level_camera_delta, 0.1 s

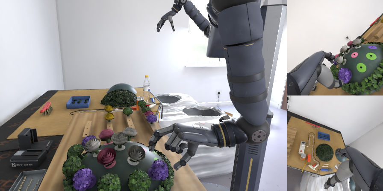R 160 -133 1440, 0 100 0, -93 0 37, 96, tips 15 -12 123, 21 106 124, 4 106 125, -13 107 122, -28 104 102. L 61 276 447, -62 79 0, 78 61 -16, 67, tips 15 -5 124, 24 -87 125, 6 -88 126, -10 -40 61, -22 -40 55. Base. Camera 471, 0 24 97, 100 -1 0

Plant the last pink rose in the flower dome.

R500500501 L480484530497501497501t500500500i500500500m500499500r500499504l501501504
